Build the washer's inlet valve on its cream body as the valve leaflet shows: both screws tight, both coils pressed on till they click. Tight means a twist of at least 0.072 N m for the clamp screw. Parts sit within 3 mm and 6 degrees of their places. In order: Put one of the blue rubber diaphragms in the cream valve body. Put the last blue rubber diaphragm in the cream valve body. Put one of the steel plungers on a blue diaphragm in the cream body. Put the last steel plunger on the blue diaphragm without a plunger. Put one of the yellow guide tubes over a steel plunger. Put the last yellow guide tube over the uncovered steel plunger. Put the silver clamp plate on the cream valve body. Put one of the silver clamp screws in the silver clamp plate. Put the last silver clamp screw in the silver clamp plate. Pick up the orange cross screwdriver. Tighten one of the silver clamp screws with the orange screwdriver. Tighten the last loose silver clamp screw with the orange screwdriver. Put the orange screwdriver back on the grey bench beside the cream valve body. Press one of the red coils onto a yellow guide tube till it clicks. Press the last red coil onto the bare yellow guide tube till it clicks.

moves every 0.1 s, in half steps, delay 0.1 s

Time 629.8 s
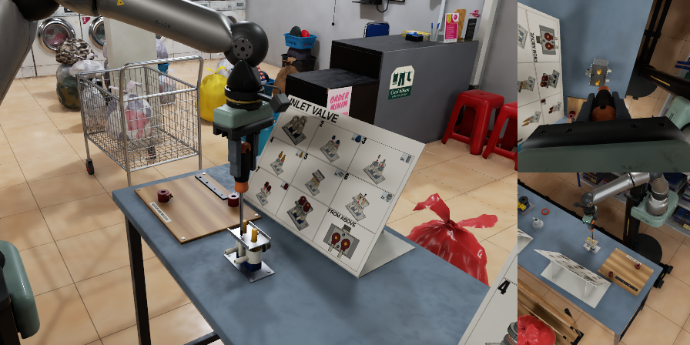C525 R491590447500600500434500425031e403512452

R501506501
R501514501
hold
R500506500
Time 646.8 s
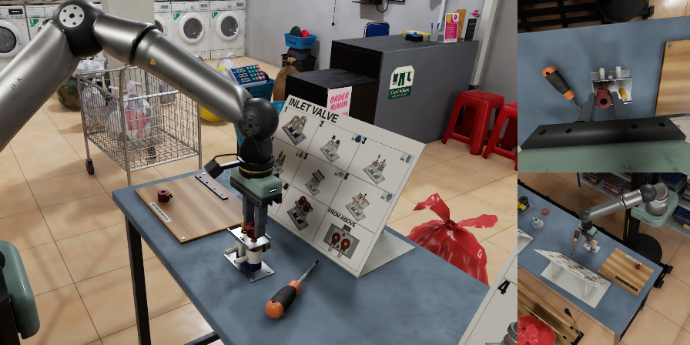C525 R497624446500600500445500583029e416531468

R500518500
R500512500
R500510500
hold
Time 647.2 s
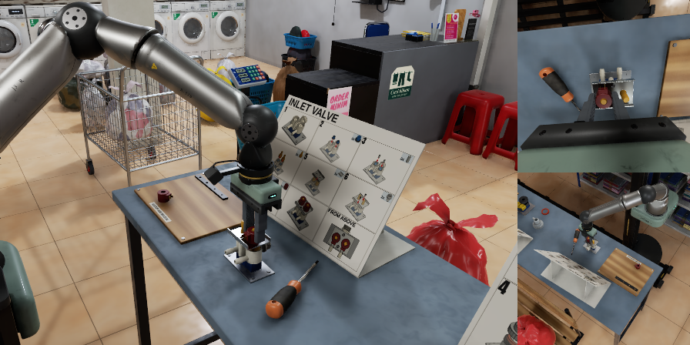C525 R497625446501600500445500583029e417531468

hold
R500506500
R500504500
R500502500
R500500500
R500498500
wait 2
R500498500501500501514
R500498500501500501505
hold
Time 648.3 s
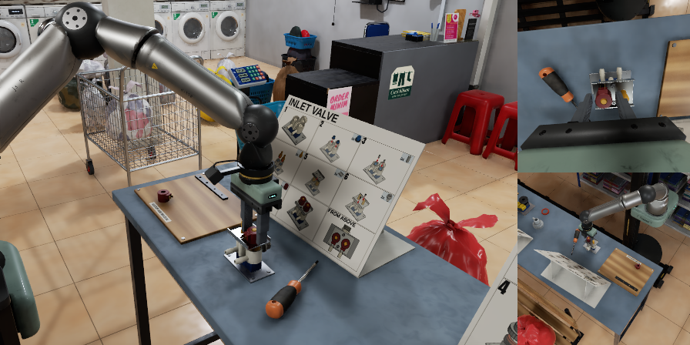C525 R498625446500600501445500583040e417531468

hold
hold
hold
R500488500
R499474501
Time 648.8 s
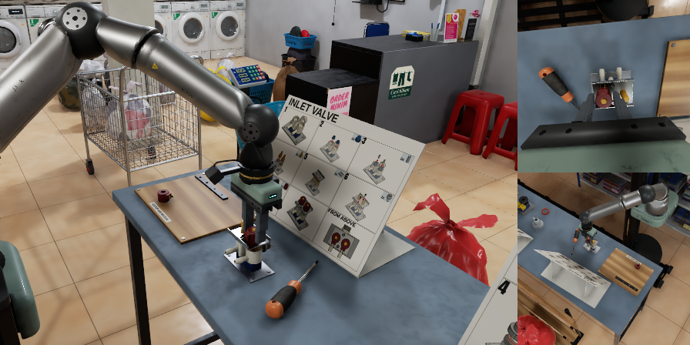C525 R498624446500600501445499583034e417531468

R491462508
R483458520500504500500
R463476543500508500500e456480523
R445500562500512500500e444484536
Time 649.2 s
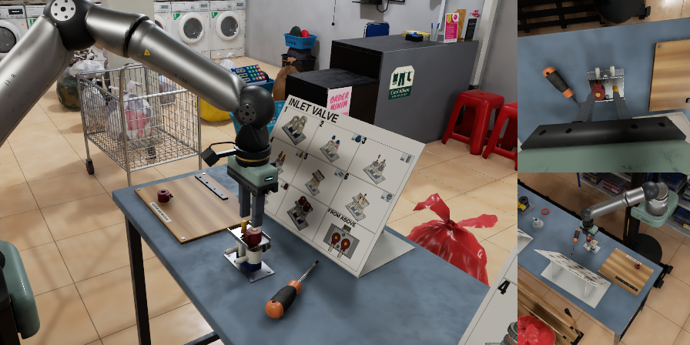C525 R493617451500600501447499585034e410526469

R436512576500514500500
R432516577499516501518
R432516577499516501500
R433518578500516500500
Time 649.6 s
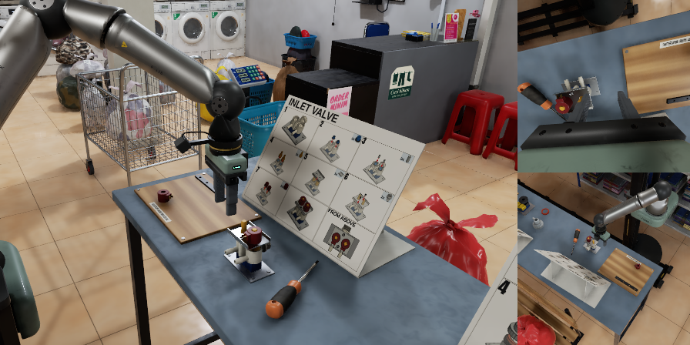C525 R478620468500600500457500590052e396523477

R433518578500516500500e440498532
R433516578500514500500e440502532
R432516577500514500500e440502529
R432518577500516500500
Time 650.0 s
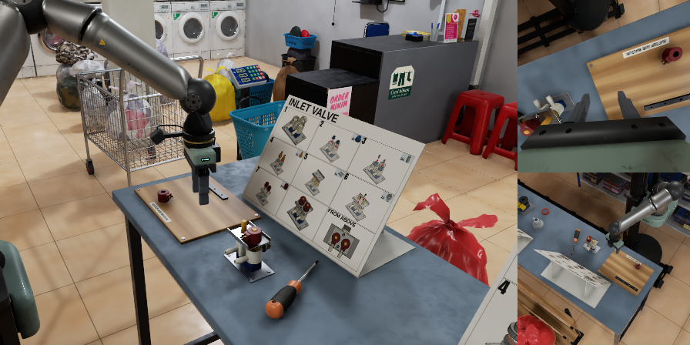C525 R463624486501600500468500595052e382523483

R432518580501516501500
R433516578501514501500
R432516577499514501500
R433518575500514500500e443518526
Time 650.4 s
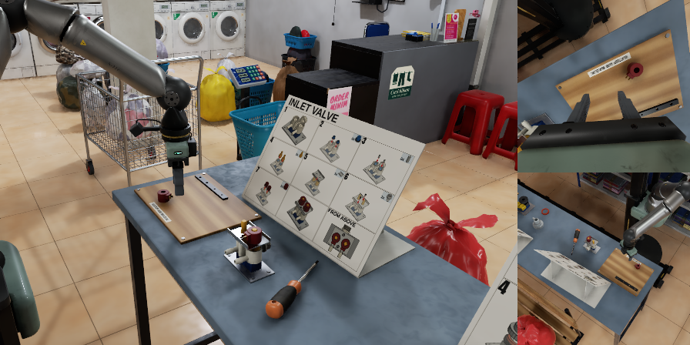C525 R447628503500600500480500598052e370525488

R442522567500514500500
R453526555500512500500
R473528532
R491526511
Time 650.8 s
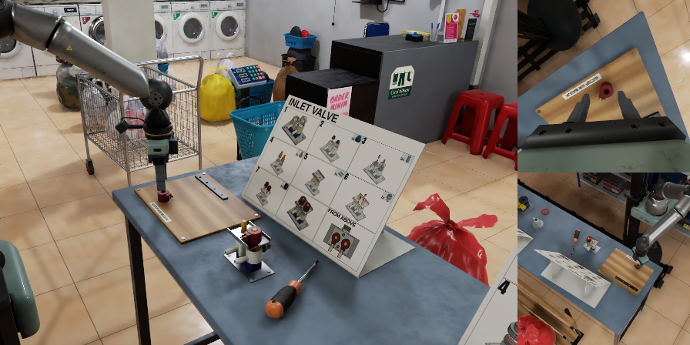C525 R437633515501600500488500599052e362529493

R500516500
hold
hold
hold
hold
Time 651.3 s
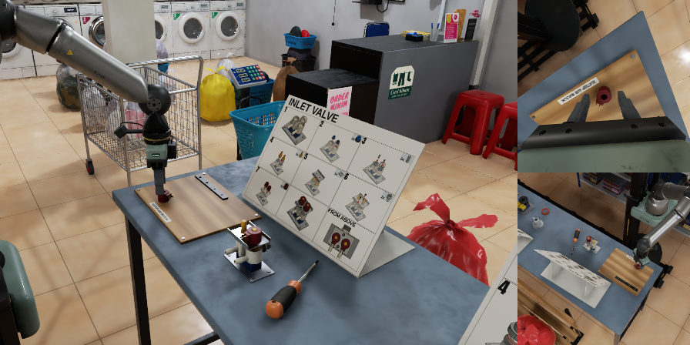C525 R437635515500600500488500599052e362530494

R500508500500500500489
R500516500
R500522500
R500526500
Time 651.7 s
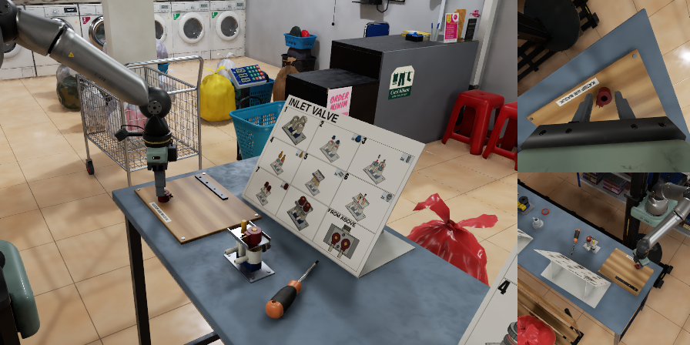C525 R437638515500600500488500599041e363530494

R500522500
R500512500
hold
R500502500
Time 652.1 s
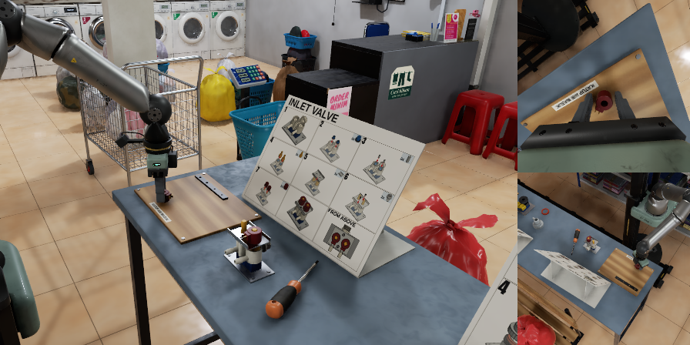C525 R437642515500600500488500599041e364532496

R500502500500500500460
hold
hold
hold
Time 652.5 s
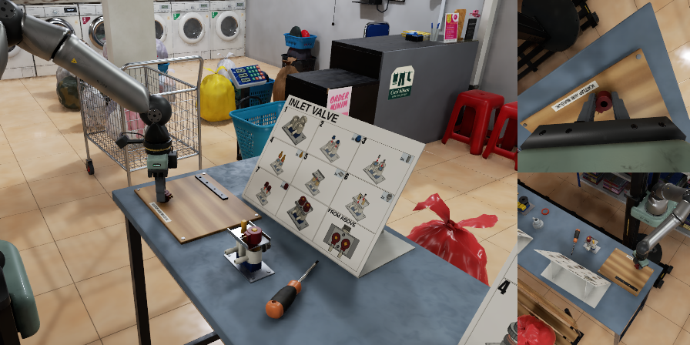C525 R437642515500600500488500599028e364532496

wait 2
R500486500
R501470499500502500500
R508454491500510500500
R520446480500520500500
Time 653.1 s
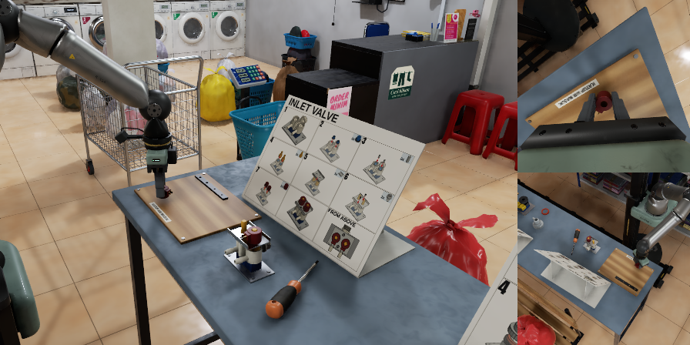C525 R438636514500600500491500600028e363529493

R539454457500542500500e510496494
R559468437499562501500e525508504
R569476428499572501500e542514508
R573476422500574500500e548516508
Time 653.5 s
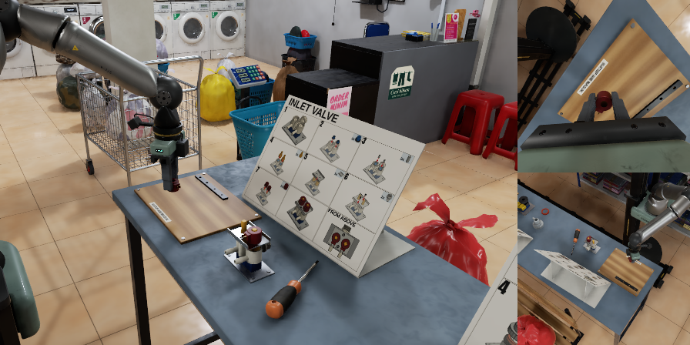C525 R450627501500600500534500594028e368530493

R571476423500574500500
R571476423500576500500
R571476423500576500500
R571476423499574499500
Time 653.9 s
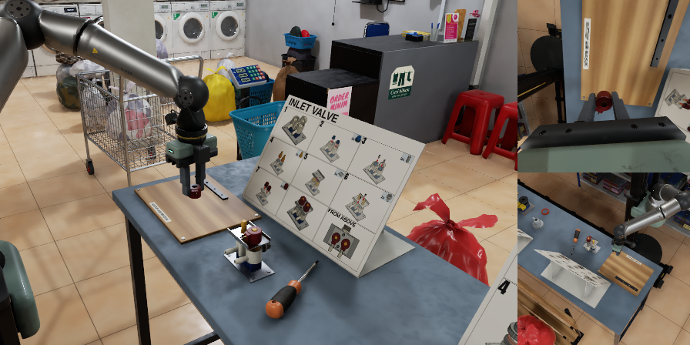C525 R464623486499600500576500565028e377533494

R571476423499574499500e567530500
R573476422500576500500e572534497
R573476422500576500500
R571478426499574499500
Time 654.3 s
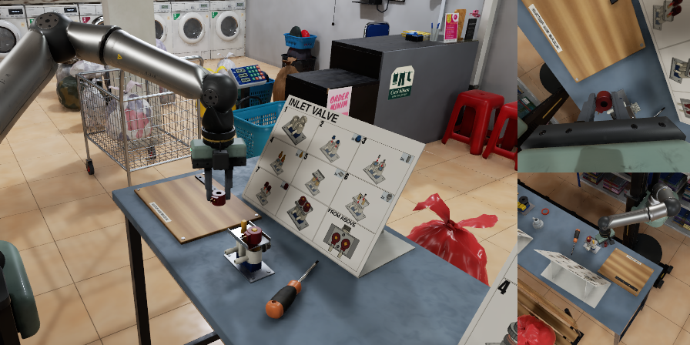C525 R480617469499600500599501512028e393539494

R562486434499566499500
R550496445500554500500
R530510468500532500500
R509522489
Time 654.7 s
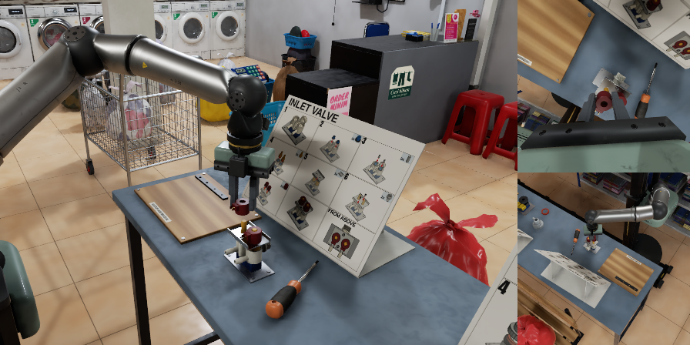C525 R493616455499600500594501465028e410545488

R500516500
R500506500
hold
hold
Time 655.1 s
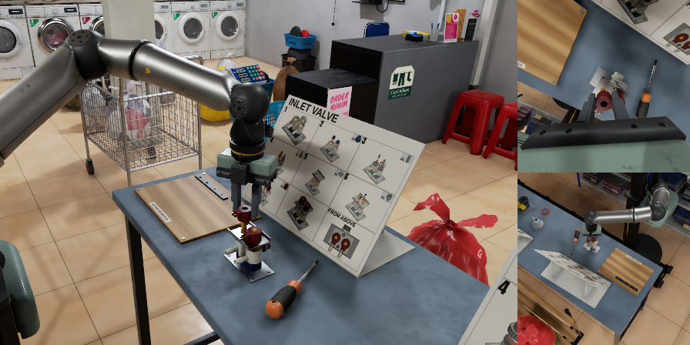C525 R493618455500600500594500465028e410546489

R499504501e500508506
R499508501
R500516500
R500522500
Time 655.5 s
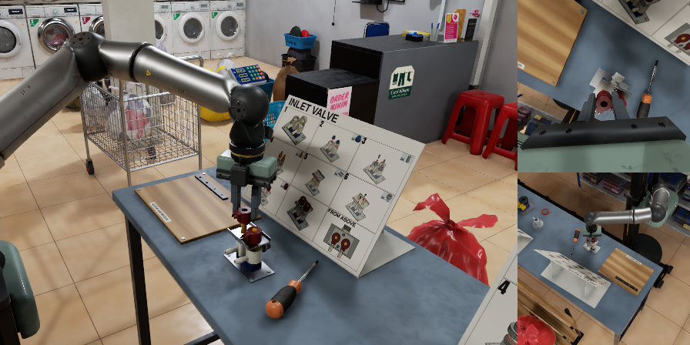C525 R493620455500600500594500465028e410548490

R500524500
R500522500
R500520500
R500518500
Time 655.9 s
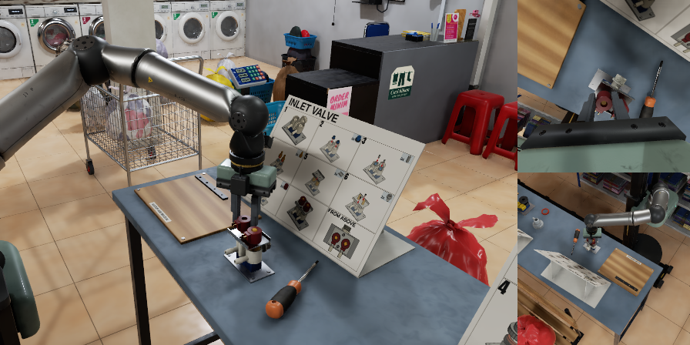C525 R493625455500600500594500465028e411550490

R500512500
R501510501
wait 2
R501506501
R501504501
R501502501
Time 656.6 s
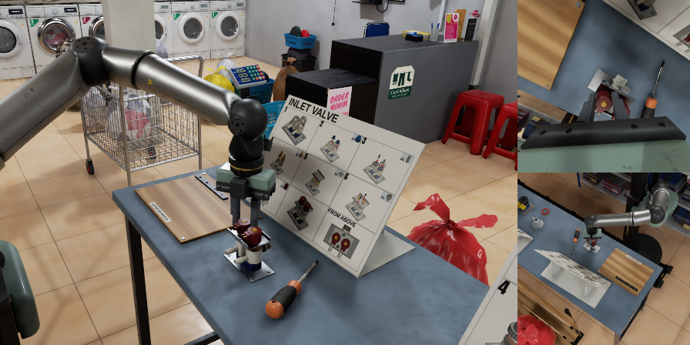C525 R493626455500600500594500465028e411550490

R501498501
hold
hold
R501498501500500500515
R501498501500500500505
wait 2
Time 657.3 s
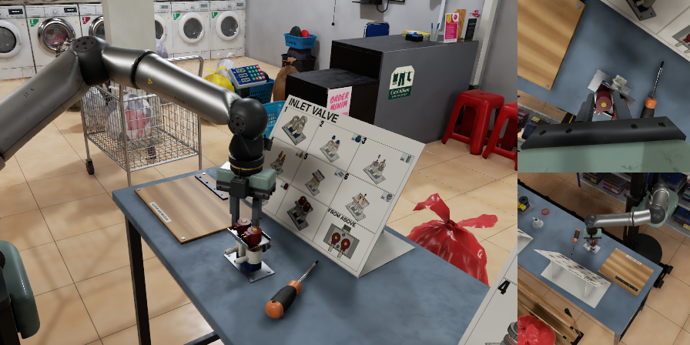C525 R493625456500600500594500465033e411549490

hold
hold
R500486500
R499468499
R497446500501500499500e488480495
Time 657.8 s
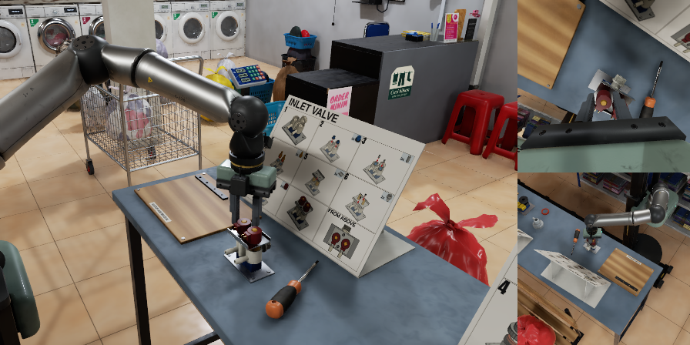C525 R493622455500600500594500465033e410548490

R496430498502500496500e479472495
R486428491502500487500e460458498
R477434483504500478500e441446499
R470440481507500469500e423444501
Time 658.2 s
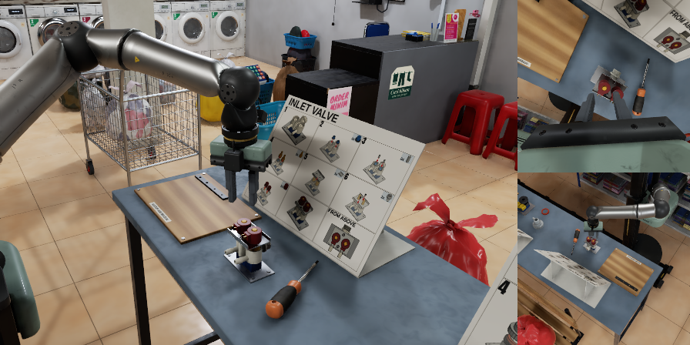C525 R490607453510599502593491465033e402539489

R467446478508500464540
R466452477506500465540
R470456478506500471540
R478468485505500479537
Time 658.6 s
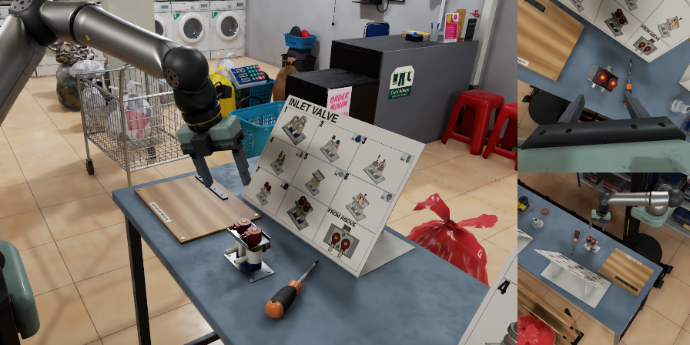C525 R483596449535593508588470464082e384527487

R486482491502500487500
R496492496500502494500
hold
R500500500500500500500
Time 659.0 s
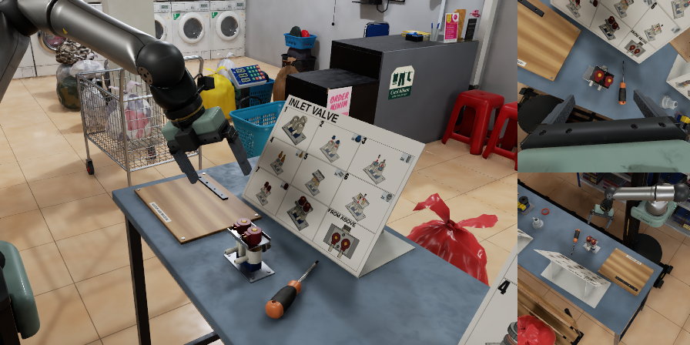C525 R481593447541591509586465463109e379525486

hold
hold
hold
hold
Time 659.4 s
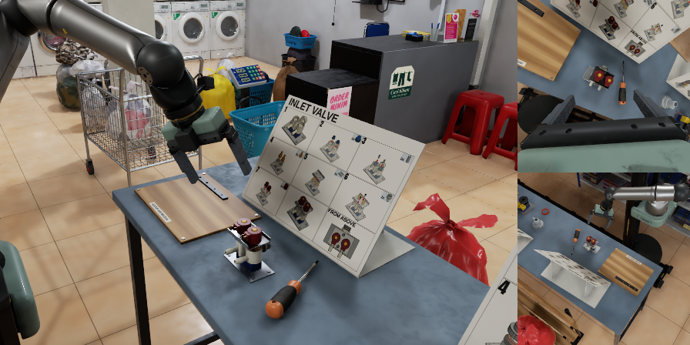C525 R481593447541591509586465463109e379525486

hold
hold
hold
hold
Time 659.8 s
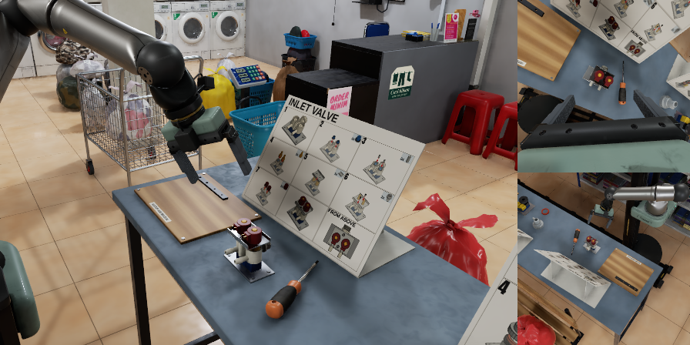C525 R481593447541591509586465463109e379525486

done
